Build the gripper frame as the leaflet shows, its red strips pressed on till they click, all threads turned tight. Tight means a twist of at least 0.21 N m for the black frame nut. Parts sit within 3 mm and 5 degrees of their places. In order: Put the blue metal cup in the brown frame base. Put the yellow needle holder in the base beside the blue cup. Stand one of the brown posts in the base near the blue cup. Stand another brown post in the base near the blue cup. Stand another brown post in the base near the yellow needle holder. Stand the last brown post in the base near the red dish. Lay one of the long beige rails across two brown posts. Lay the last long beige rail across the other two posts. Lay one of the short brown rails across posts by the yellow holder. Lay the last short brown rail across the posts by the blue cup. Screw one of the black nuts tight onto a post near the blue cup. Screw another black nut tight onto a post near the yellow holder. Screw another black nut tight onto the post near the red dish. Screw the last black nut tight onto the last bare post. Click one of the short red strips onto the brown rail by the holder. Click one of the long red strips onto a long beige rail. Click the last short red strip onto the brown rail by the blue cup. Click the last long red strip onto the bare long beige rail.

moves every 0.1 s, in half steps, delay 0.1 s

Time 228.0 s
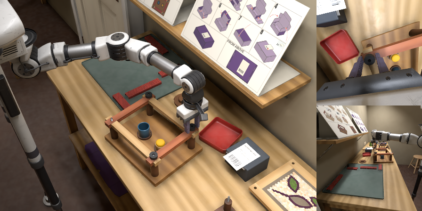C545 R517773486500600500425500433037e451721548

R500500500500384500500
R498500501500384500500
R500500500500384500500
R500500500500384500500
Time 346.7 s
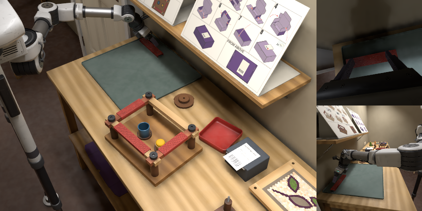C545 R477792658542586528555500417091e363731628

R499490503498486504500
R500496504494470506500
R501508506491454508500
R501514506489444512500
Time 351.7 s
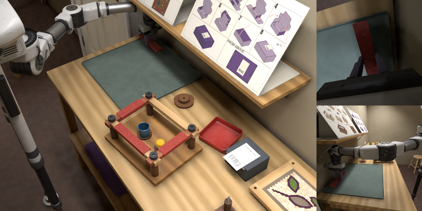C545 R475794655496600508584499554034e392732623

R476512423497538499500
R470514403497546499500
R468512395498548501500e445512511
R470508391498548501500
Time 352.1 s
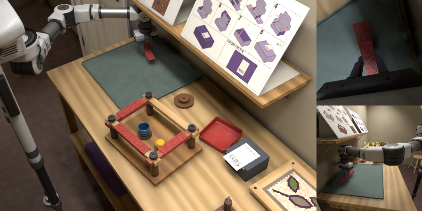C545 R469797639498600509596499529034e381733625

R475502391498548501500
R476496390498550501500
R481492390498552501500
R485486389498554501500
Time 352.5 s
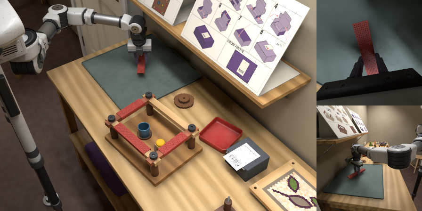C545 R464797616501600509600499494034e374733627

R490480389500556500500
R496470392500560500500
R501464396498562501500
R509458400498562501500
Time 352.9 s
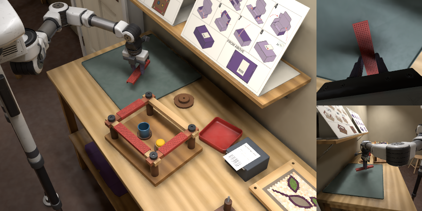C545 R462792593505600508589500453034e376731627

R516454405500562500500
R523452412500564500500e558482487
R528450417500564500500
R533448421500564500500
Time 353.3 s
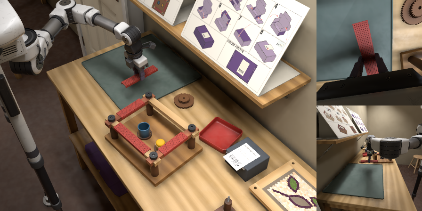C545 R465782574507600505558500419034e386726625

R537448423500562500500
R542450424500562500500
R547452424500564500500
R550456424500564500500
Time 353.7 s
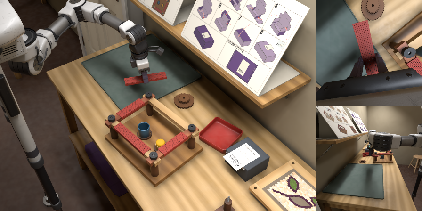C545 R473772557509600502516501401034e400721619

R552460421499562498500
R552468418499562498500e574498449
R552476413500564500500
R550488410500564500500
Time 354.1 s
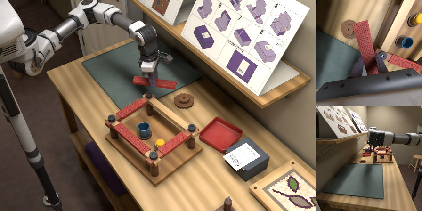C545 R484764540509600498470500404034e415718609

R548496407499562498500
R543508403499560498500
R537518404500554500500
R529524421500534500500
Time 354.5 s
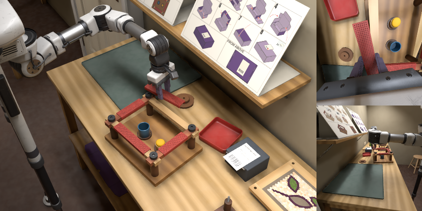C545 R493764520507600494432500427034e430718595

R519526443
R510528470499502498500
R503528489
R499518498
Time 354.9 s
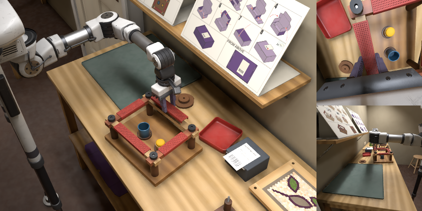C545 R496770510506600493425500434034e438720585

hold
hold
R500500500
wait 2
R497504499507498493500
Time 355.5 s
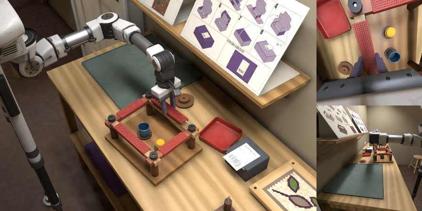C545 R496771510506600493425500434034e437722586

R496510498512498485500
R498512497514500484500
R499510498510500489500
R500508500506500494500
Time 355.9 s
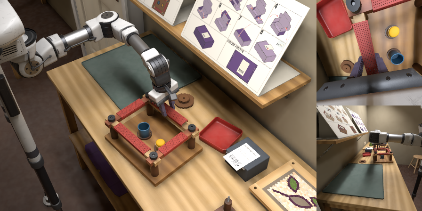C545 R496773509515599501426512434034e438720585

R501504502
R502502503
R506502506
R505504504494500506500
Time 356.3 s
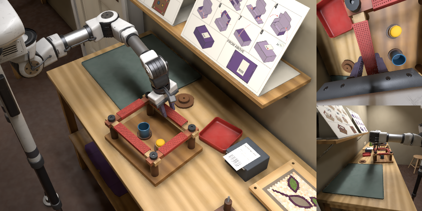C545 R496774510517599502426514434034e438719585

R502504503488500515500
R501506502488500515500
R500510500490500511500
R500518500
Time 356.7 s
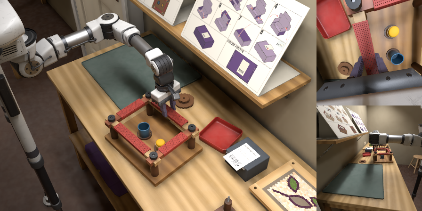C545 R496775510508600495425503434034e437722586

R500524500
R500530500500500500500
R500538500
R500540500
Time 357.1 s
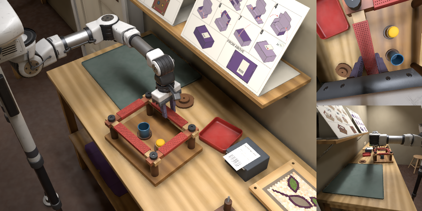C545 R496776510507600493425500434034e437724586

hold
hold
R500518500e500514500
R500500500
